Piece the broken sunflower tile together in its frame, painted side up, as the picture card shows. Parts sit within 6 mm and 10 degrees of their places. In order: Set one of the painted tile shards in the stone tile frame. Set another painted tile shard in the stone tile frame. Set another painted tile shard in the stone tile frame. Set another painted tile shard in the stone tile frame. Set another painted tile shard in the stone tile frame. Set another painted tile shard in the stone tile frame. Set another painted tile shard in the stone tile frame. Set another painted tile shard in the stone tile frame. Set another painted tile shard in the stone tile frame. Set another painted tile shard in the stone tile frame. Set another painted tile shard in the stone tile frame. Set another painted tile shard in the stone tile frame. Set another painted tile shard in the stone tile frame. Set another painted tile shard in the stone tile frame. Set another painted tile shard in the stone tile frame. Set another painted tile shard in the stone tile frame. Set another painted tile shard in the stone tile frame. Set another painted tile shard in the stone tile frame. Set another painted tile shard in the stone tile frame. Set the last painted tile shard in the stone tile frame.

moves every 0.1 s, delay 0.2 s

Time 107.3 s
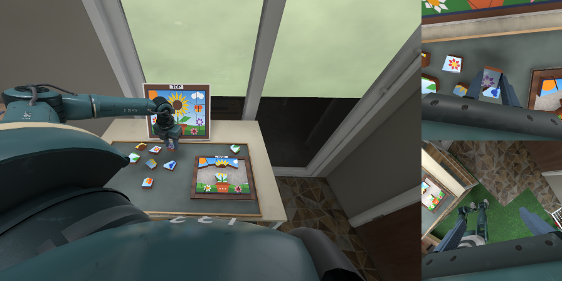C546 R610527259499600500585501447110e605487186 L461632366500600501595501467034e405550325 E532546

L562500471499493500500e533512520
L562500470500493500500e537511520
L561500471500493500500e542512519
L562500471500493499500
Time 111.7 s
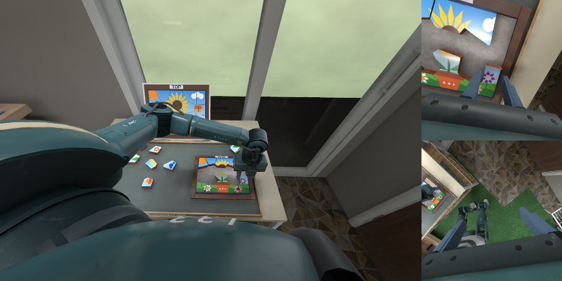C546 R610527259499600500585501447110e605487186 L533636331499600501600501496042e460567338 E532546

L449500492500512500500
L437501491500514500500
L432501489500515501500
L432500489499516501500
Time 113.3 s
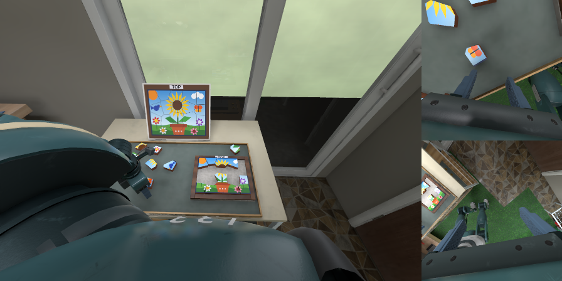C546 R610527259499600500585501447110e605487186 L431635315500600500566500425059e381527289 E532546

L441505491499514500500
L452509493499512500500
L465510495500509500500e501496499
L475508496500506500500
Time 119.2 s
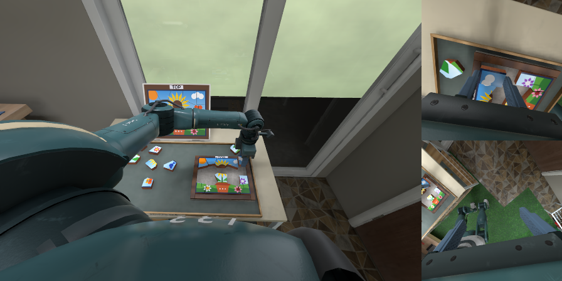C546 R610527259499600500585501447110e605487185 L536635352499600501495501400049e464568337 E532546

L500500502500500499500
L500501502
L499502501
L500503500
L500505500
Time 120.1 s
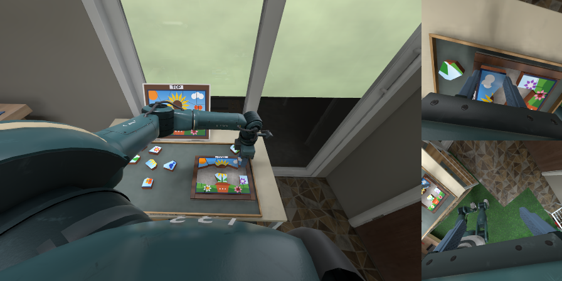C546 R610527259499600500585501447110e605487185 L536638352500600501495501400049e463569337 E532546

L500505500
L500505500
L500505500
L500504500
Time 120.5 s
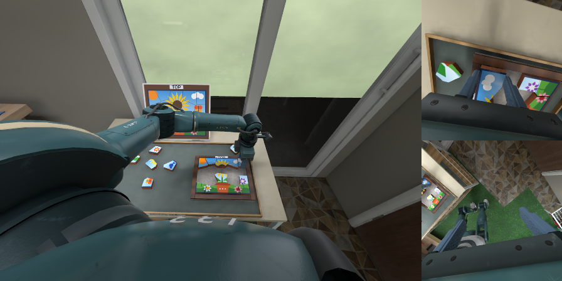C546 R610527259499600500585501447110e605487185 L536640352500600501495501400049e464570336 E532546

L500503500
L500502500
hold
hold
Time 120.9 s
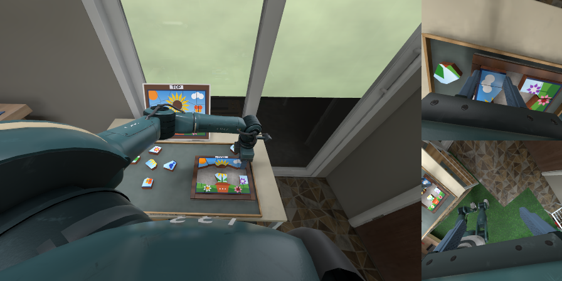C546 R610527259499600500585501447110e605487186 L536641352500600501495501400049e464571336 E532546

L500501500500500500510
L500501500500500500506
hold
hold
hold
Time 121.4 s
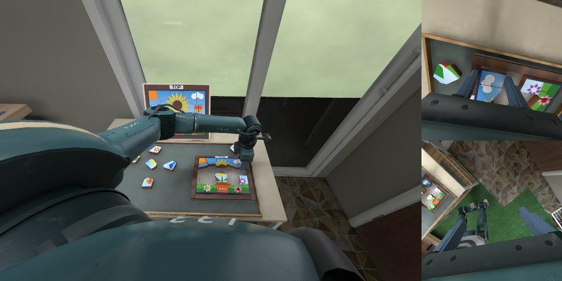C546 R610527259499600500585501447110e605487185 L536641352500600501495501400055e464571336 E532546

hold
L500491500
L499483500
L495482499
L488488498500500500497
L478494495
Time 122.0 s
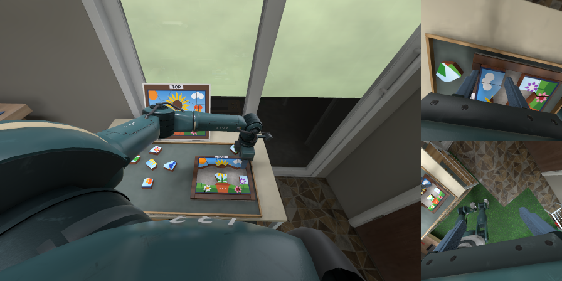C546 R610527259499600500585501447110e605487185 L535637352500600501495501400055e462569337 E532546

L467498493500499500500
L453500490
L443500488
L438500486
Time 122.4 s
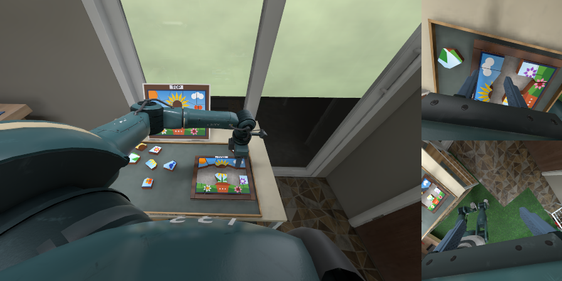C546 R610527259499600500585501447110e605487185 L525635350501600501496501400052e448567338 E532546

L438500485499499500500
L438500485
L437500486500499501500
L437500486
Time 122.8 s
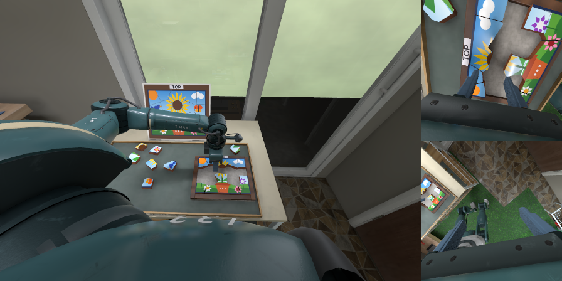C546 R610527259499600500585501447110e605487185 L499635344501600501497501400052e423563333 E532546

L437500486
L438500486499499500500
L438500486
L438500486
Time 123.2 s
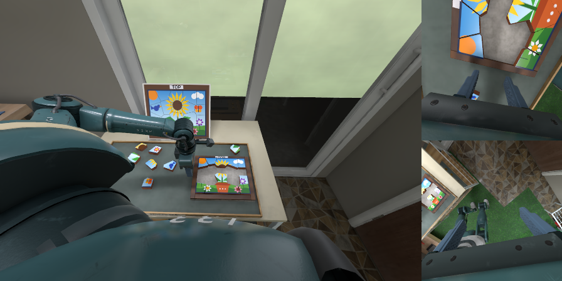C546 R610527259499600500585501447110e605487185 L473635338500600501498501400052e402552321 E532546

L439501486500499501500
L447505487
L456508490
L468509493
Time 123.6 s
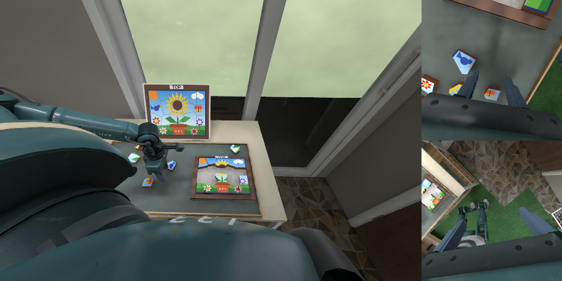C546 R610527259499600500585501447110e605487186 L448635332500600501500501400052e389538307 E532546

L477508495
L487505497
L493503499
hold
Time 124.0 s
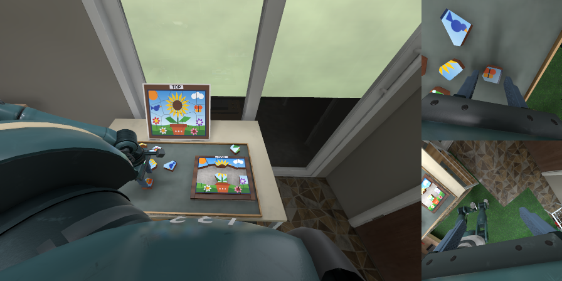C546 R610527259499600500585501447110e605487185 L435639329500600501500501400052e386534302 E532546

hold
hold
L500507500499500500500
L500514501
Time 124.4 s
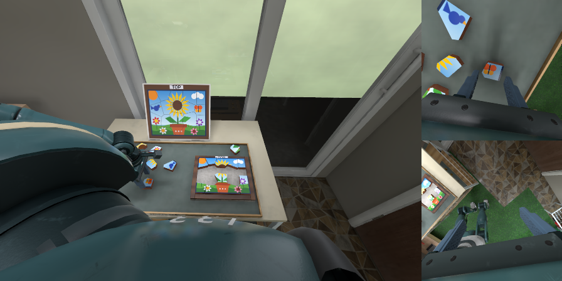C546 R610527259499600500585501447110e605487185 L434639329500600501500501400052e386533302 E532546

L500516500
L500513500
L500509500
hold
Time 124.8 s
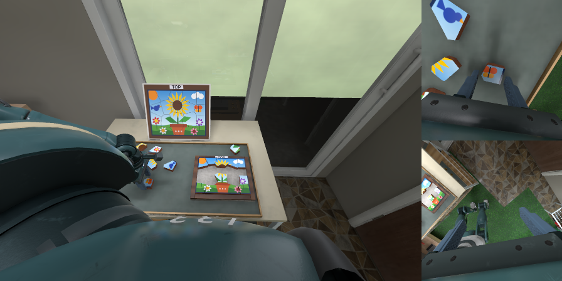C546 R610527259499600500585501447110e605487185 L434644329500600500500500400052e388537305 E532546

L500501500
hold
L500500500500500500484
hold
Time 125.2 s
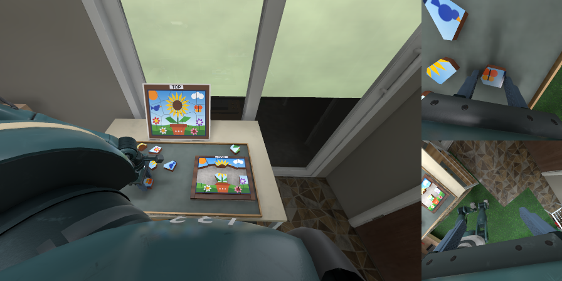C546 R610527259499600500585501447110e605487185 L434646329500600500500500400052e388537305 E532546

hold
hold
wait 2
L500490500500500500490
L501480500e494492489
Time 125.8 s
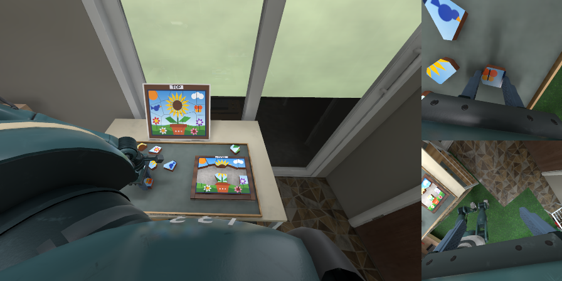C546 R610527259499600500585501447110e605487185 L434646329500600500500500400042e388537305 E532546

L505475501500498500500
L512476501500495500500
L522479502500490500500
L533482504500485500500
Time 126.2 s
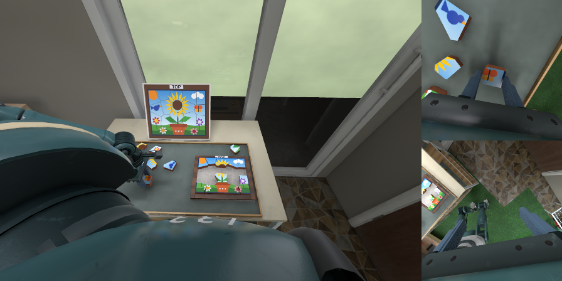C546 R610527259499600500585501447110e605487186 L436638330500600500502500400042e386534302 E532546

L547489505500480500500
L557497506500476500500
L562501506500473500500
L562500507500472500500
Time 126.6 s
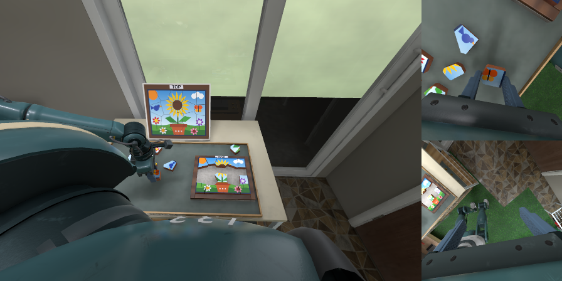C546 R610526259499600500585501447110e605487186 L451631331500600500525500403042e391542311 E532546

L562500506500472499500
L562500506500473499500e546529533
L562500506500473500500e551525531
L562500506500472500500
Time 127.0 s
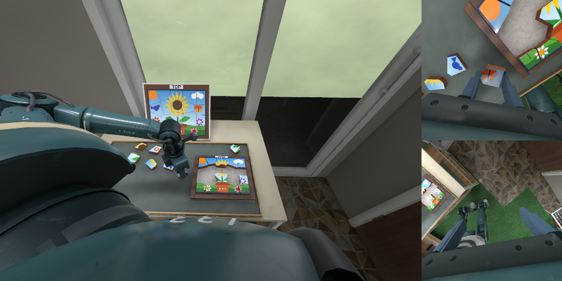C546 R610527259499600500585501447110e605487186 L477632333500600499560499420042e408556326 E532546

L561500506500472500500
L560500506501473500500
L561500506501473500500
L560501505500474500500
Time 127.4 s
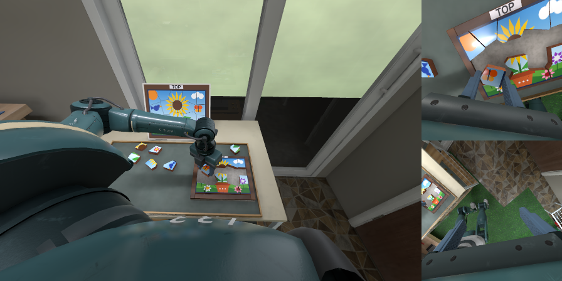C546 R610527259499600500585500447110e605487185 L502632336500600499586500450042e432566335 E532546

L553504505500477499500
L543508504501481499500
L530509503501486499500
L521508502500490500500
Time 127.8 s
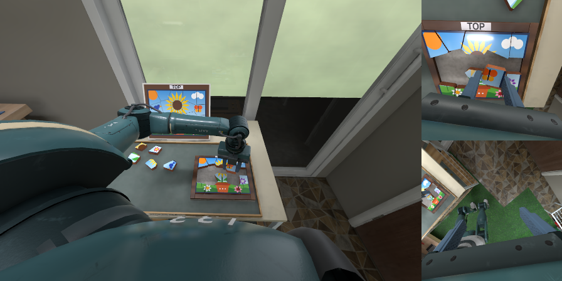C546 R610527259499600500585501447110e605487185 L526633338500600499598500483042e453572336 E532546

L513505502500494500500
L507503501500497500500
hold
L500501500
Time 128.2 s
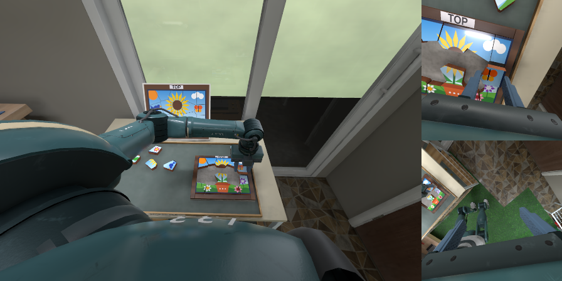C546 R610527259499600500585501447110e605487185 L534636339500600500600500496042e460574335 E532546

hold
L500500500
hold
L500500501501499500500
L499501501
L499502501
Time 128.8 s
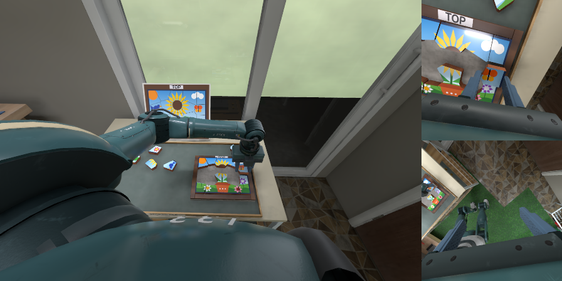C546 R610527259499600500585501447110e605487185 L534636339500600500600500496042e460574335 E532546

L499503500
L500504500
L500505500
L500505500
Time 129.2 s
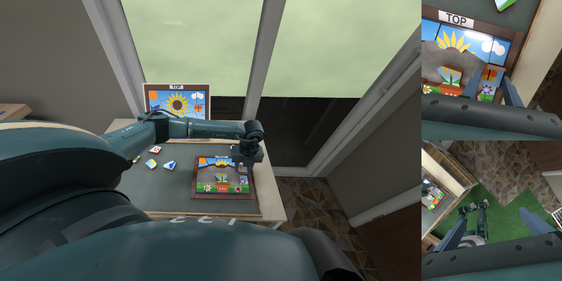C546 R610527259499600500585501447110e605487185 L534637340500600500600500497042e460574335 E532546

L500505500
L501504500
L501504500
L501505499
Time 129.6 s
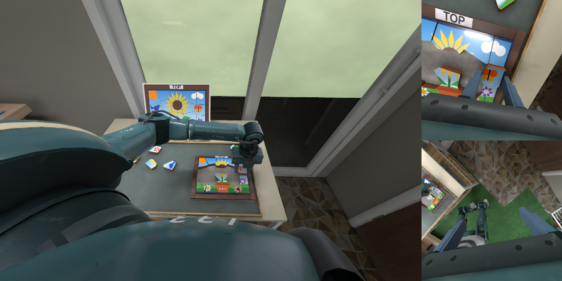C546 R610527259499600500585501447110e605487185 L534639340500600500600500497042e460575334 E532546

L500505499
L500505500
L501505500
hold
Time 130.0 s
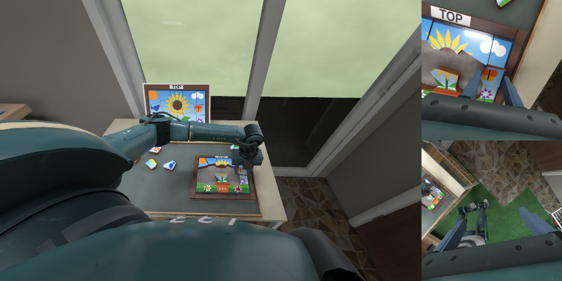C546 R610527259499600500585501447110e605487185 L534641339500600500600500497042e460576334 E532546

hold
L500500500
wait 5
L501500500500500500510
L501500500500500500506
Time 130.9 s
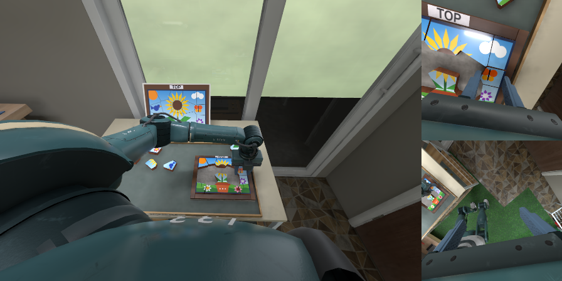C546 R610527259499600500585501447110e605487185 L534642340500600500600500497042e461576334 E532546

hold
hold
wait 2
L500491500
L499483500
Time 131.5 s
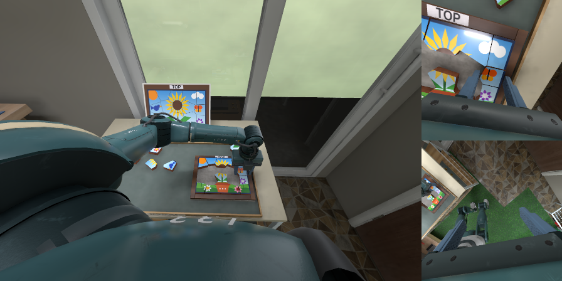C546 R610527259499600500585501447110e605487185 L535642340500600500600500497048e461576334 E532546

L495480502500502500500
L488485504500506500500
L476491508500511500500
L464497512500516500500
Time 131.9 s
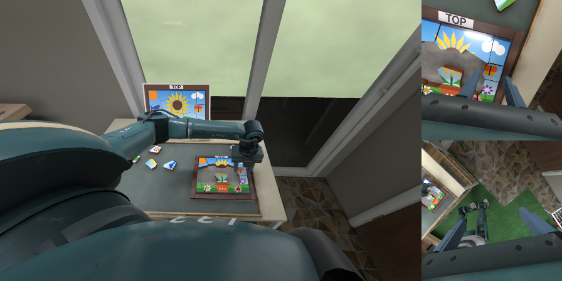C546 R610527259499600500585501447110e605487186 L532635340500600501600500493048e458573335 E532546

L450500517500523500500
L440501520500528500500
L435500521500531500500
L435500521500531500500
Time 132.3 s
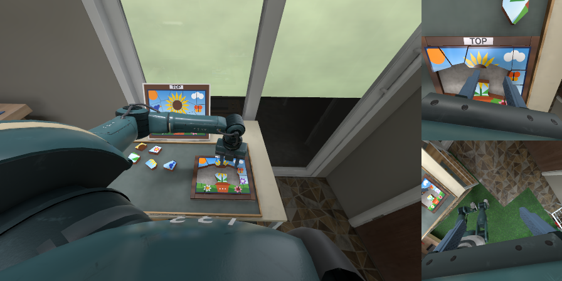C546 R610527259499600500585501447110e605487185 L513635347501600501593500463048e439569336 E532546

L434500522500531501500
L434500522500531501500
L434500521500531501500
L434500521500531501500
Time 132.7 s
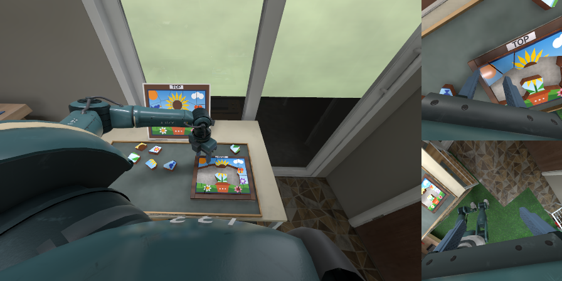C546 R610527259499600500585501447110e605487185 L486634356501600501568500427048e417560331 E532546

L434500522500532501500
L434500522500532500500
L434500521499531500500
L434500521500531501500
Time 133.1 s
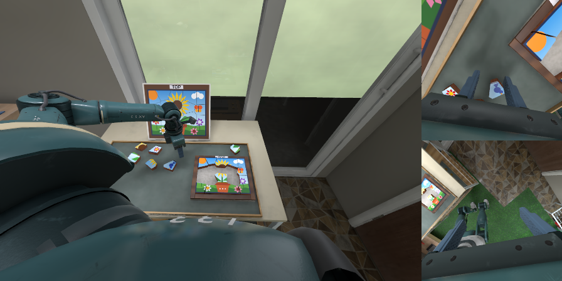C546 R610527259499600500585501447110e605487185 L458635365501600501529500404048e403552322 E532546

L435500522500532501500
L436501521500531500500
L444503518500527500500
L454507515500522501500
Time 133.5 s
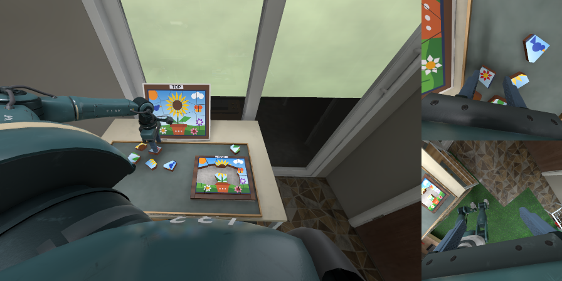C546 R610527259499600500585501447110e605487185 L431635374501600500486500401048e396547316 E532546

L466508511500517501500
L477508507500512500500
L486505504500507500500
L493503502500504501500
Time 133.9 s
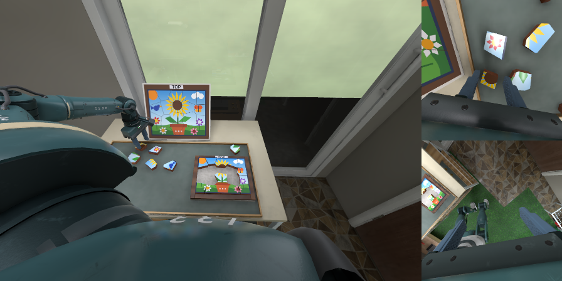C546 R610527259499600500585501447110e605487185 L416638379501600500461500408048e396547316 E532546

L497502501
hold
hold
L501500500
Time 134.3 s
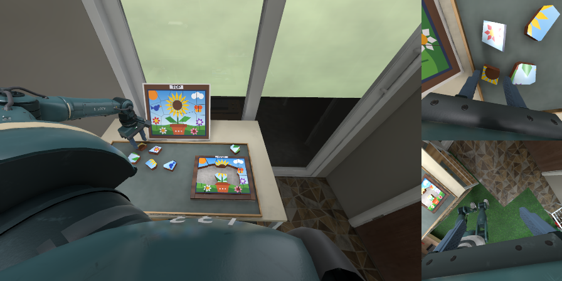C546 R610527259499600500585501447110e605487185 L414639379500600500458500409048e396548316 E532546

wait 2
L500506501500500499500
L500512501
L500514501
L500511501
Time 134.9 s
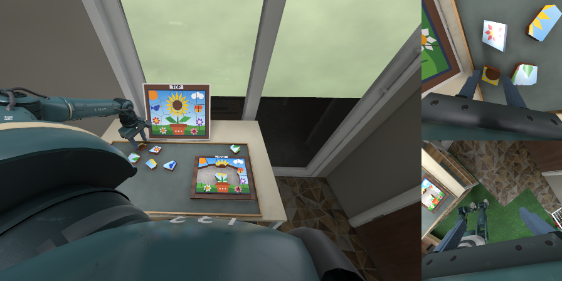C546 R610527259499600500585501447110e605487186 L414641380501600500458500409048e397549317 E532546

L500507500
hold
L500501500
L500501500500500500482
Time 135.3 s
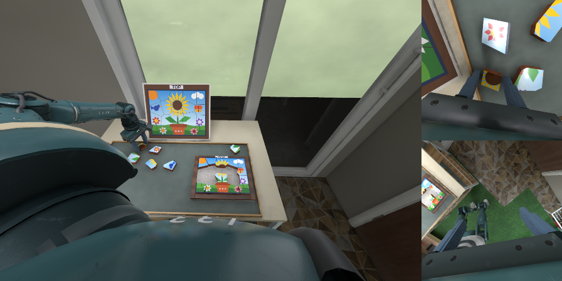C546 R610527259499600500585501447110e605487185 L414644380501600500458500409048e398551318 E532546

hold
hold
hold
hold
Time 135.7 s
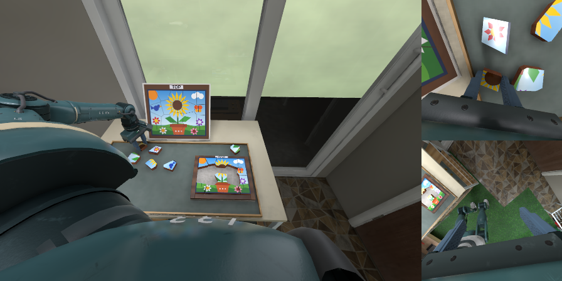C546 R610527259499600500585501447110e605487185 L414644380500600500458500409037e398551318 E532546

hold
L500490500500500500490
L501480500500499500500
L505474499501497500500
L512476496500494500500
L522479493500487500500
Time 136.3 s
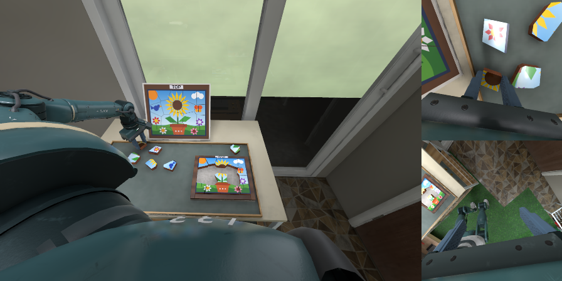C546 R610527259499600500585501447110e605487185 L414639380500600500459501409037e396548316 E532546

L533483489500480500500
L546490484500473500500
L556497481500468499500
L561500479500465499500
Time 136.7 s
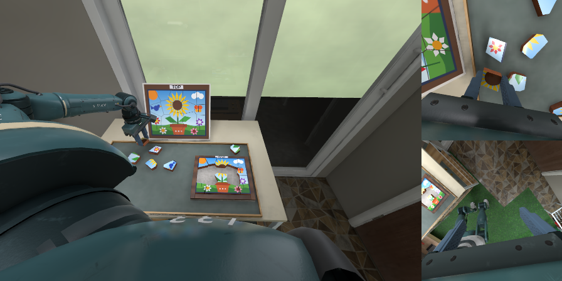C546 R610527259499600500585501447110e605487186 L425631376500600501479501402037e395545315 E532546

L562500479500464499500e514507515
L562500478500463500500e517508517
L562500479500463500500e520512518
L561501478499463499500e525518519
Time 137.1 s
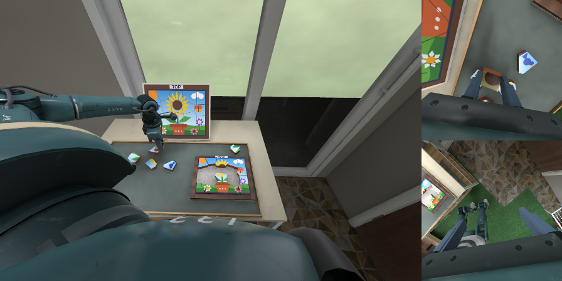C546 R610527259499600500585501447110e605487186 L450631367500600501529501404037e400549320 E532546

L561500478500463499500
L560500478500464500500
L561500478500464500500
L562500478499463499500
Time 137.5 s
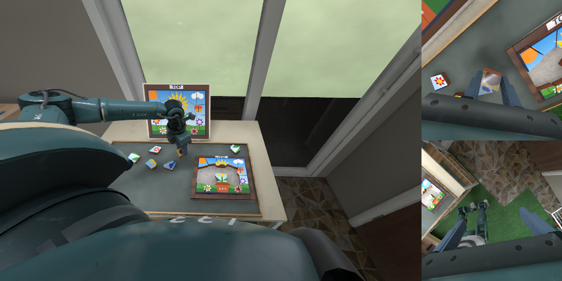C546 R610527259499600500585500447110e605487185 L475631358500600501573500431037e412556328 E532546

L560500479500464499500
L552504481500468500500
L543508485500474500500
L531509488499481499500
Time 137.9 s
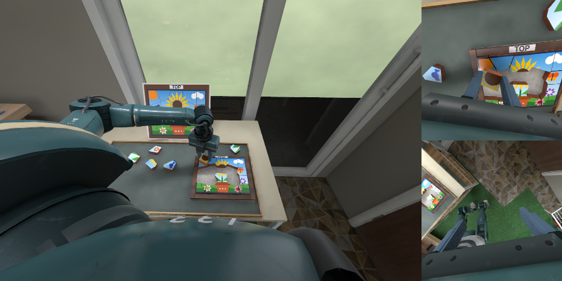C546 R610527259499600500585500447110e605487185 L500631349500600501597500476037e430565334 E532546

L522507492500487499500e520508502
L513505495500492500500e512503502
L507503498500496500500
L502502499500498500500
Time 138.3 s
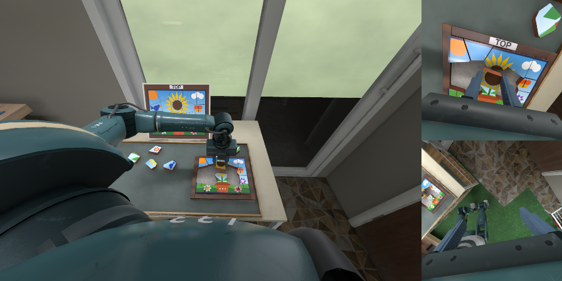C546 R610527259499600500585501447110e605487185 L512634344500600500600500501037e439569336 E532546

hold
hold
hold
hold
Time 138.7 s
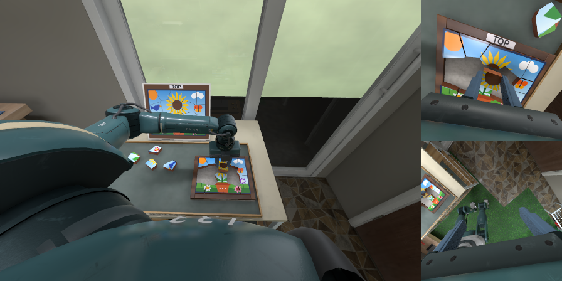C546 R610526259499600500585501447110e605487186 L513635344500600500600500504037e440569336 E532546

L499502501
L499504501
L499505501
L500505500
L500505500
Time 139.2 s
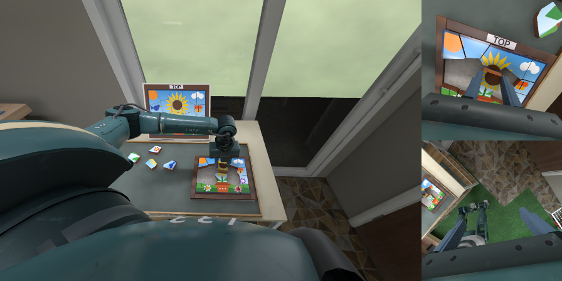C546 R610526259499600500585501447110e605487186 L513636344500600500600500503037e439570335 E532546

L499505499
L499505499
L498505499
L498505500
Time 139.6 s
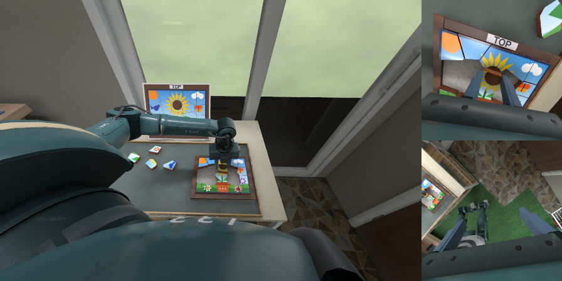C546 R610526259499600500585501447110e605487186 L513638344500600500600500503037e439571335 E532546

L498505500
L499505500
L500504499
hold
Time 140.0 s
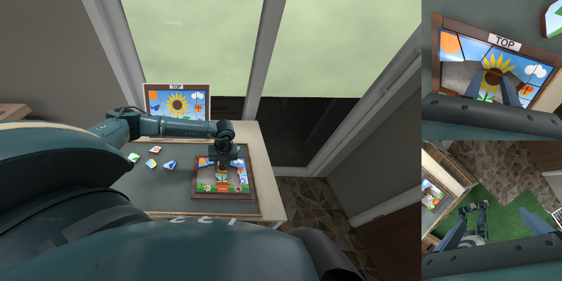C546 R610526259499600500585501447110e605487186 L512641344500600500600500504037e439571335 E532546

L500500500
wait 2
L500500500500500500510
L500500500500500500506
hold
